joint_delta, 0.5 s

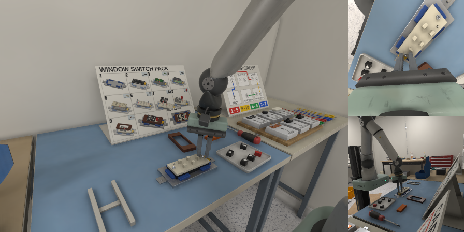R joints 35 31 32 129 -35 28 -109, 426 -54 43, 1 0 -100, 74 68 1, 13. Torso joints 557. Camera 91 308 346, 76 -54 -36, -56 -82 6

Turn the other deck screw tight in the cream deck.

R507510510500484503460487
